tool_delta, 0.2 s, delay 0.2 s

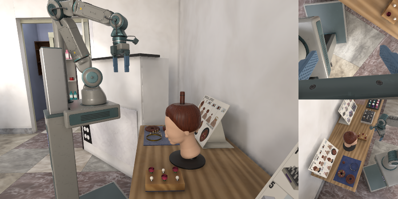R -141 -1 850, 0 100 -1, 59 0 -81, 110. Camera 1183, 0 18 98, 100 2 0

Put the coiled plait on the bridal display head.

R584438530501501500500
